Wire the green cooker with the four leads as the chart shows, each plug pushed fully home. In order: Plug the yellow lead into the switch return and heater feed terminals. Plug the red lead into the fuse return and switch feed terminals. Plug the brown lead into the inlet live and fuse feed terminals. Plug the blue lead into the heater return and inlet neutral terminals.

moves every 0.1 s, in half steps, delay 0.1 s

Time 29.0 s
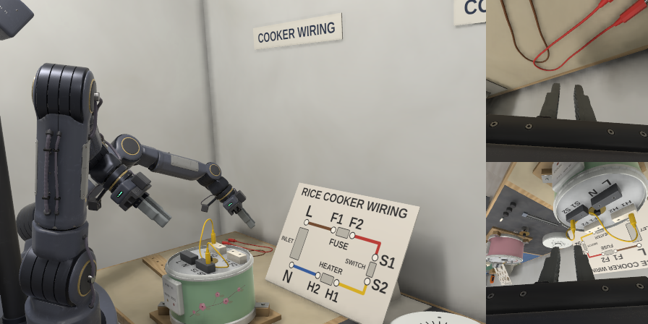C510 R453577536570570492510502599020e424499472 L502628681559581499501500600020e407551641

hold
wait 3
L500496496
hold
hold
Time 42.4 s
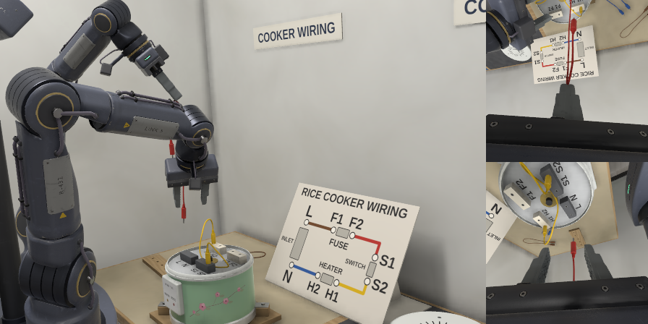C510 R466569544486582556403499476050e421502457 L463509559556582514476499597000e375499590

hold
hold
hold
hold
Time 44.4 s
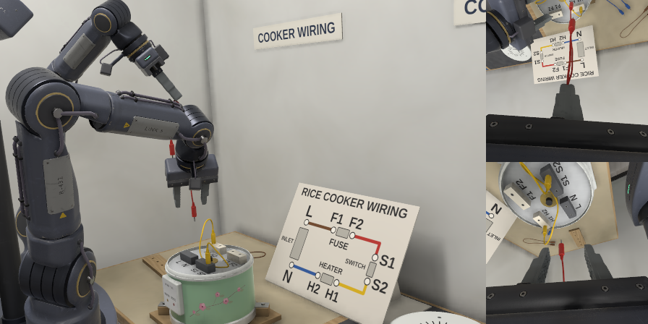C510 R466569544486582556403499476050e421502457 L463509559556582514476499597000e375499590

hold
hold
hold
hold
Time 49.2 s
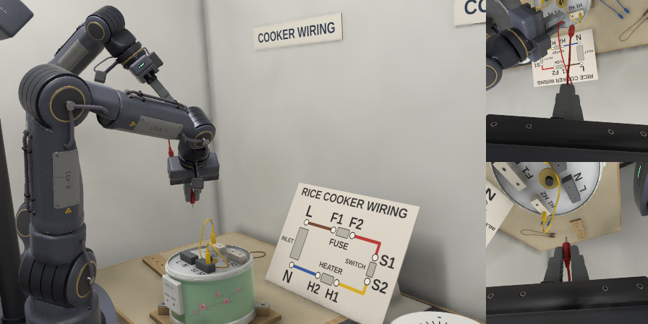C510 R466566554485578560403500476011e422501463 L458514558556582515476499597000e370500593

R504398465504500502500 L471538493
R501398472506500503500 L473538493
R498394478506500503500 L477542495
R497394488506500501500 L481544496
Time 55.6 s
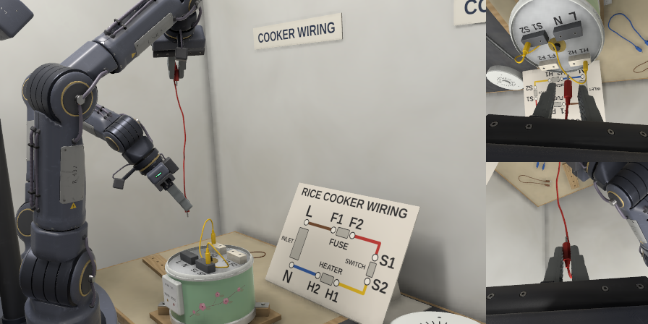C510 R462495556481567571403499476011e423499472 L463575558556582512476502597032e371500595

L496498498500500500468
hold
hold
hold
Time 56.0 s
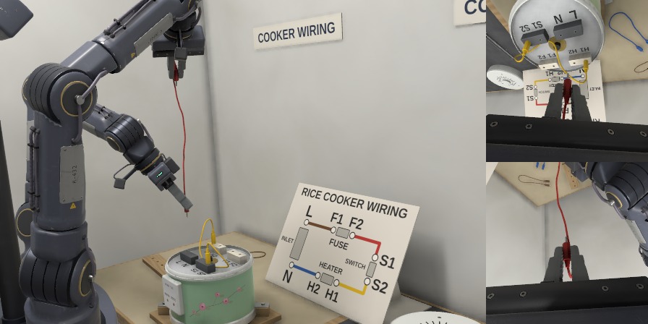C510 R462495556481567571403499476011e423499472 L463575558556582512476503597011e371500595

hold
hold
R504512498498498500500 L500498496
R509526495498496498500 L503498490
R517546494496494498500 L506498483
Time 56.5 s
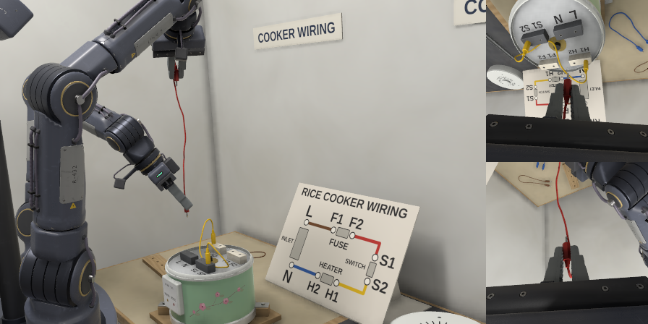C510 R463496556481568571403499475011e423499472 L463575558556582512476503597010e371500595

R521558492496492498500 L508498479
R529576493494490497500 L509498475
R535590490494490497500 L513498472500500502500
R537598490494490497500 L513500470
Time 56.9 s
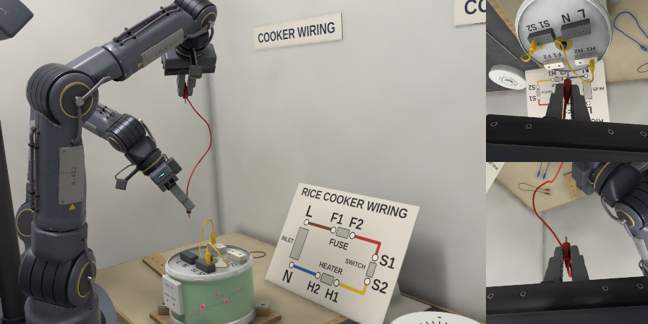C510 R468508555478570568405499470011e424500471 L465575554556582512476503597010e374500593

R535598490494490497500 L514500468
R533598490494490497500 L512502468
R533596490496492496500e513500523 L511504473
R533596490496492498500e515500526 L509514477500500500500
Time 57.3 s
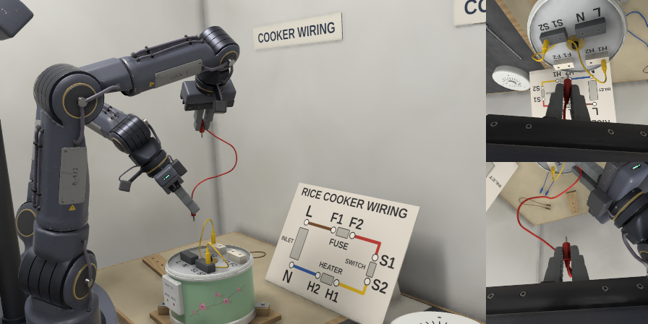C510 R476529553474573563407500463011e427500472 L468575548555583512476502597010e380500589

R531596492494490497500 L506524483
R531600490494490497500 L503530492500500502500
R527600493494492497500 L500532496
R523598493494492497500 L500532496
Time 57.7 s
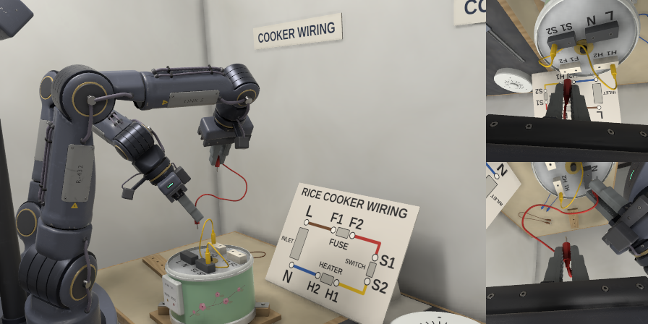C510 R483550551471576558410500456011e431501478 L470580544554583512476502597010e385500586

R523600493494490497500 L500534496
R523602491494490497500 L498534498500500502500
R519600494494492497500e537518542 L498532498
R513592494494492497500e535518540 L498528498
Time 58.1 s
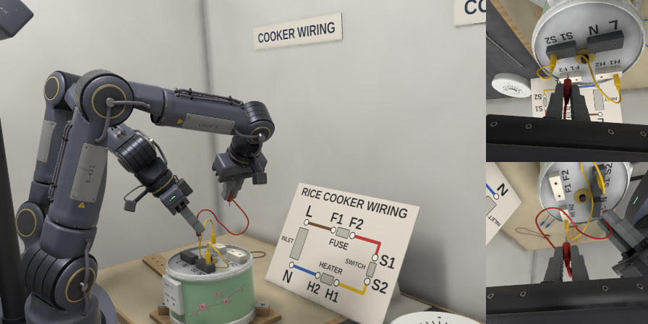C510 R488571550469579553413499450011e439503485 L471587543554584512476501597010e389501584

R507580495496490498500e532518535 L498526498
R504564498496492498500 L498520500
R502556498496494498500 L498516500
R500540498 L498512500
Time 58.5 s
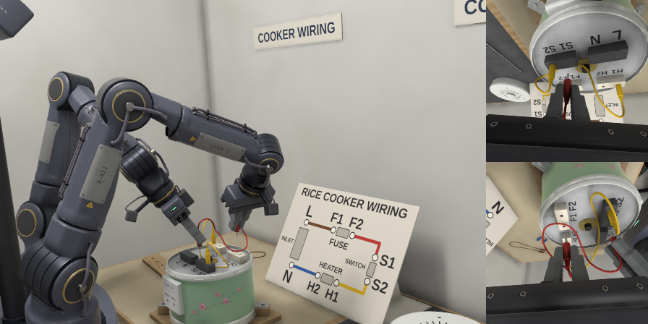C510 R491588549466581548417498445011e445507492 L471593543553584512476501597010e392501582

R500528498 L496510500
R498514500
hold
hold
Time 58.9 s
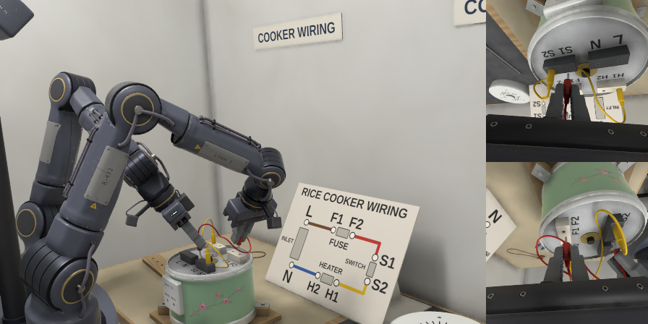C510 R491595548466582547417498444011e448508494 L471595543553584512476501597010e392502581

hold
hold
R500502502500500496500 L502502500
R503504506499500494500 L502504500502498498500
R501508506499500494500 L502508500
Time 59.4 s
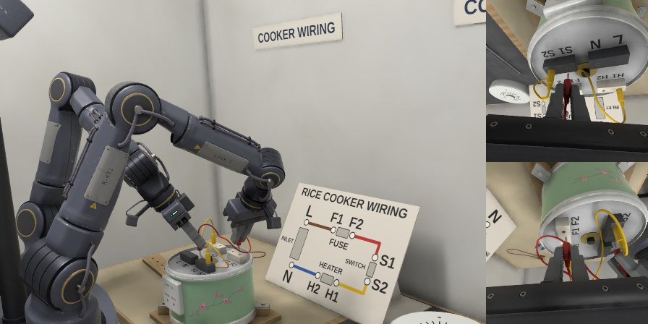C510 R491595549467582547417499444011e448508494 L471595543553584512476501597010e393502581

R498508502 L498510500
R498510500 L498510500
R498510500 L498510500
R498510500 L498510500
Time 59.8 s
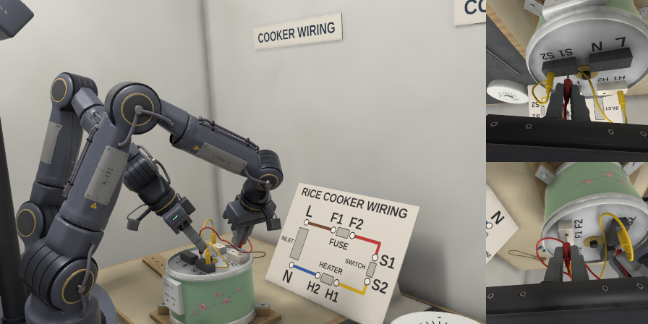C510 R492597549469583547417501444011e448508494 L471597543554583513475501597010e394502580

R498510498 L498510500
R498512498 L498512500
R500512498 L498512498
R500514498 L498514498
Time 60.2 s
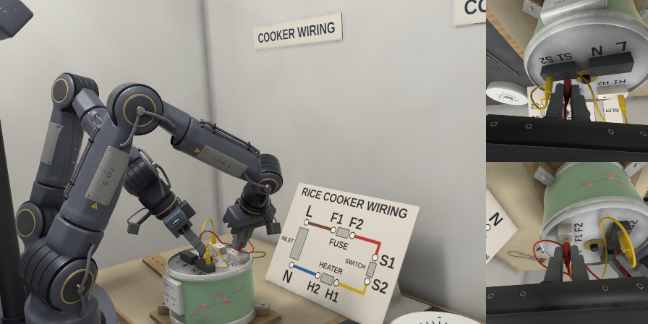C510 R491599549469583547417501444011e449509495 L471599544554583513475501597010e395502579

R500516498 L498514498
R500518498 L498516498
R500522498 L500520498
R500524500 L500520498500500502500
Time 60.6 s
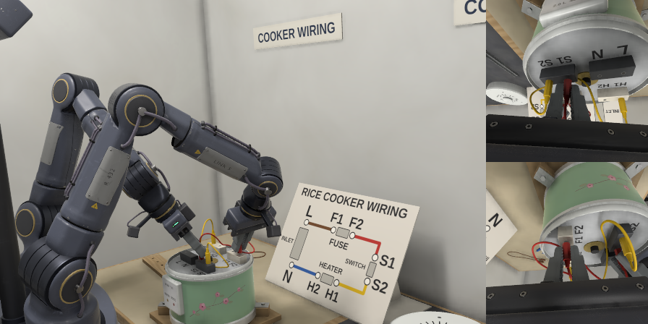C510 R491600549469582548417501444011e450509495 L471601543555583514475501597010e396502578

R500524500 L498518498
hold
R500514498 L498516500
R500508498 L500510500
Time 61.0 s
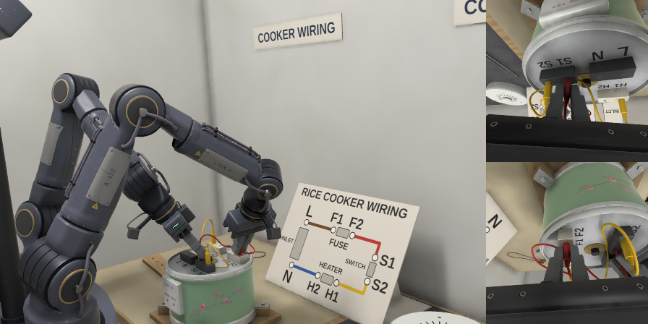C510 R491601549469582548417501444011e450510495 L471601543555582514475500597010e396503577

R500504498 L500506500
R500500498 L498500498
R500498498
hold
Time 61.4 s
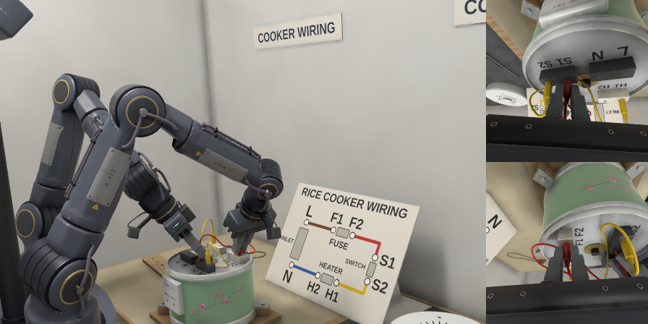C510 R491601549469582547417501444011e450510495 L471601543554583514475500597010e396503578

hold
R500498498500502500510 L498500498500500500510
hold
hold
R500498498500500498500
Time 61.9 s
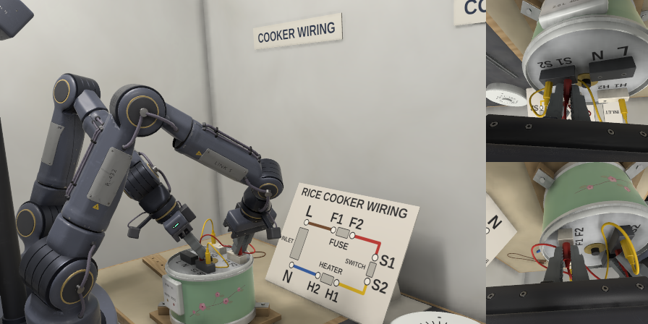C510 R491601549469582547417500444011e450510495 L471601543554583514475500597010e396503578

L498498500
hold
R500492496e497500506 L496494500
R507474487 L488482499
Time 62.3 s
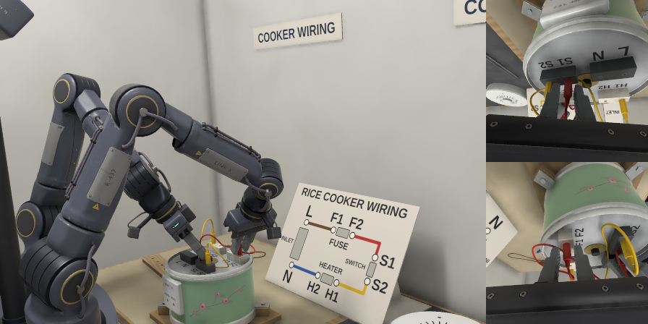C510 R492601549469583547417501444021e450510495 L471601543554583514475500597020e396503578

R515452474 L478468502
R525428457 L469452514
R534414444 L470446534500502500500
R535412438 L479450567
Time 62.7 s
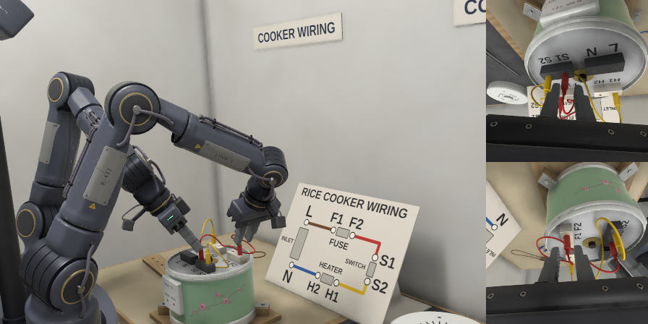C510 R495592544469583547417501444021e447508492 L467595544554583514475500597020e390501581

R534422442 L493464595500502502500
R528442448 L505480610
R518464464 L515496613498500502500
R508484481 L521506610498500502500
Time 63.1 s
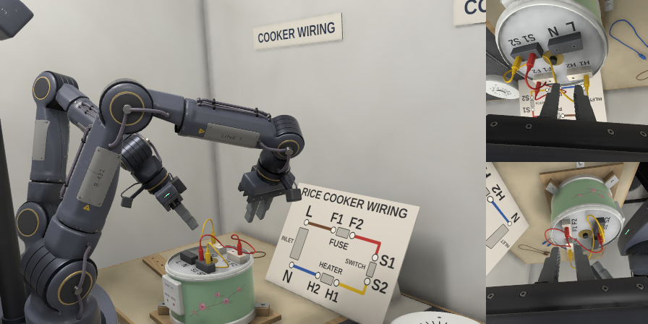C510 R502576532469583547417501444021e447507486 L466587562553584513477500597020e378500593

L525512612500502502500
L526516608
L528520607
L530522607500502500500
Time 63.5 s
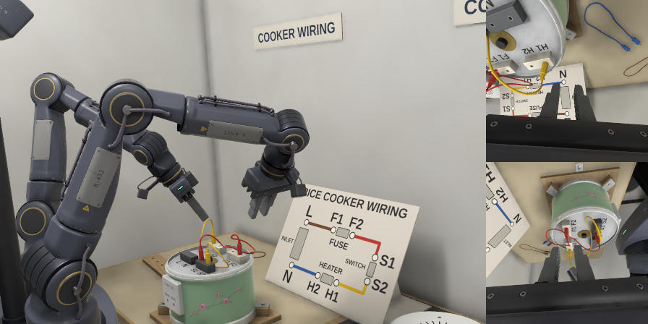C510 R504574529469583547417501444021e447507485 L471590585552585512477501597020e375502598

L530524605500502502500
L530524607
L530528603
L530530603500502500500
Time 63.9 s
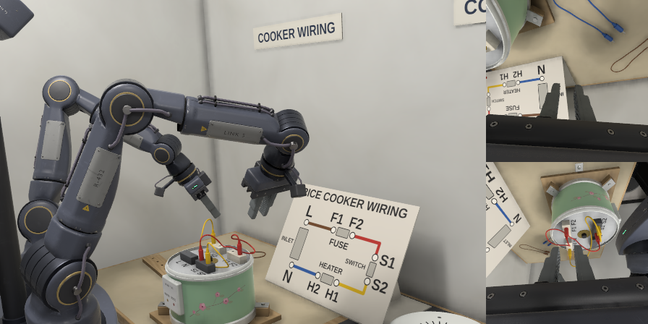C510 R504575530469583547417501444021e447507485 L477595607551585511478501598020e380504604

L532534605500502502497
L532536601
L530542601502502500500
L529546595502502500500
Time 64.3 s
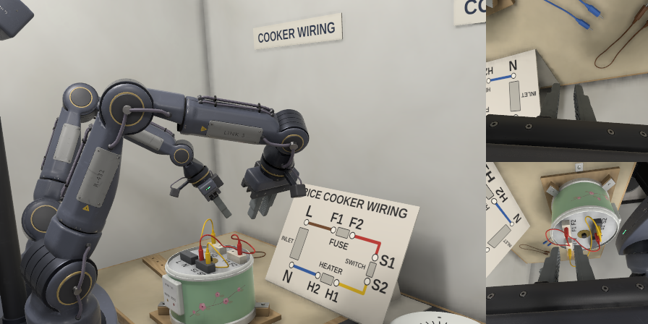C510 R504575530469583547417501444021e447507485 L484602629550586510479501598020e388511613

L527554594500502500500
L526564586500502502500
L521570574
R498498498 L516570553
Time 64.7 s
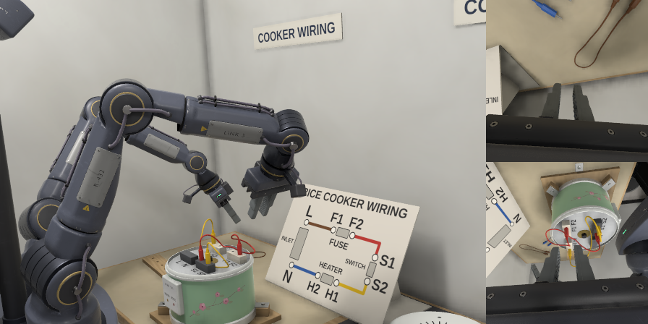C510 R504575530469583547417501444021e447507485 L490614648550586509481501598017e396522625

L510564533500502500500
L504550516
L501534506
L500516500
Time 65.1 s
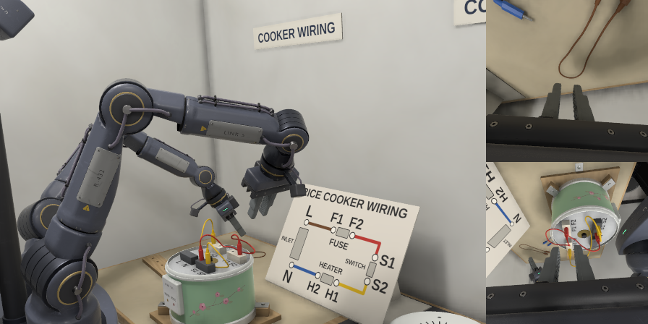C510 R504574530469583547417501444021e447507485 L493627657549587508482501598017e402532632

hold
hold
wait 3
R500498498 L498496498
hold
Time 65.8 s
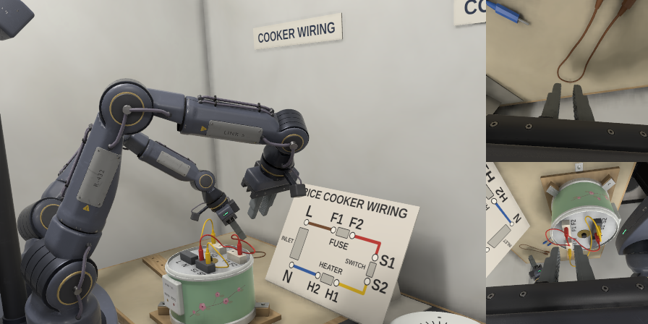C510 R504574530469583547417501444021e447507485 L493629657549587509482500598017e403533633

hold
L500498498
hold
L500502498
L507532495
L519570492
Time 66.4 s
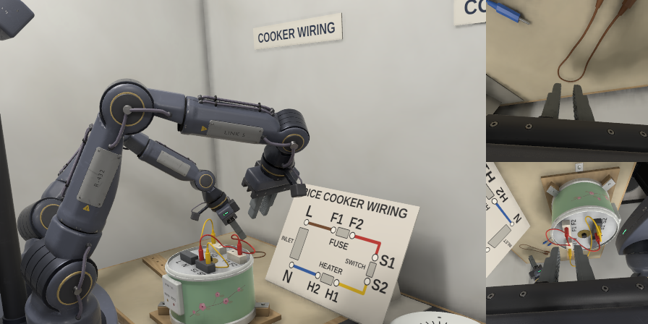C510 R504574530469583547417501444021e447507485 L493629657549587509482500598017e403533632

L521582490
L513564492
L506534495502498500500
L500512498
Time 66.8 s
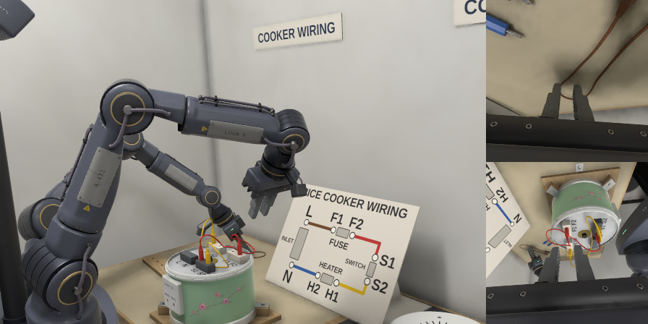C510 R504574530469583547417501444021e447507485 L497644655549587509482500598017e410542634

hold
L498498498500500500483
hold
hold
hold
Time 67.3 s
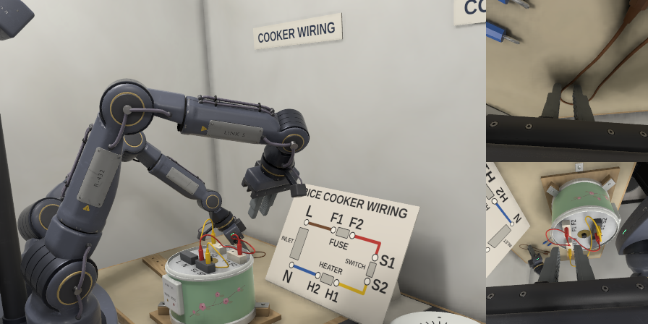C510 R504574530469583547417501444021e447507485 L497645655549587510481500598017e411542633

hold
L498498500
hold
hold
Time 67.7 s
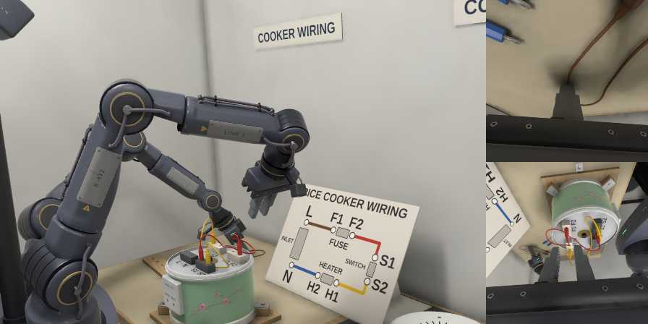C510 R504574530469583547417501444021e447507485 L497645655549587510481500598000e411542633

hold
hold
R494498501 L498484498
R488498503500502500503e493496507 L498468498
R483496508500504500500 L498444496
